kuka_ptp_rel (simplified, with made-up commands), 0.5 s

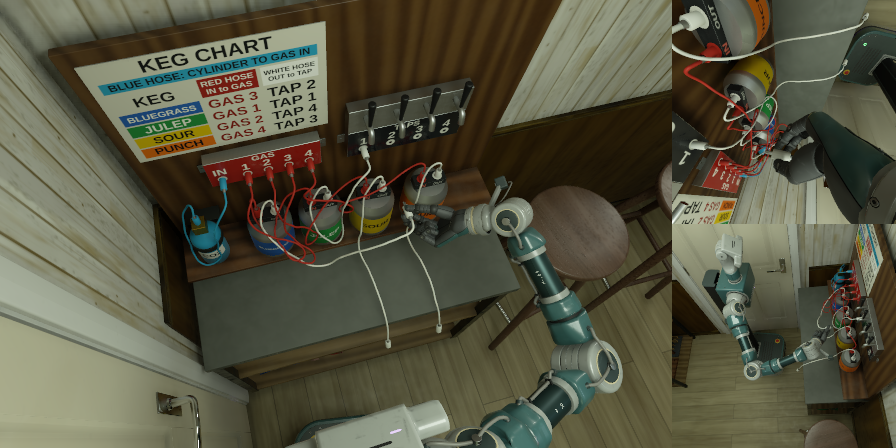R joints 44 59 -31 96 -70 71 -37, 573 -175 1127, 43 90 2, -15 10 -98, 9, tips 14 34 124, 24 58 125, 6 57 125, -10 43 56, -22 42 51. Torso joints 759. Base. Camera 129 40 2057, 42 -5 -91, -11 -99 0

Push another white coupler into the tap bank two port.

PTP_REL {A1 12.88, A2 -14.07, A3 -4.70, A4 -24.64, A5 -6.84, A6 4.52, A7 -13.45}
GRIP(0.0)
